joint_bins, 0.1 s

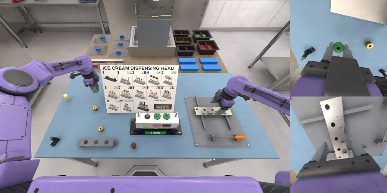R joints 96 72 63 95 -67 -80 -44, 484 -419 65, 0 0 -100, -100 1 0, 72. L joints 101 27 35 56 -31 -68 -60, 631 327 63, 1 1 -100, -100 0 -1, 34. Torso joints 813. Base. Head 0 55. Camera 124 0 693, 57 0 -82, 0 -100 0

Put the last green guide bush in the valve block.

128 128 128 127 128 128 128 195 145 136 120 156 118 135 138 66 128 128 128 128 128 128
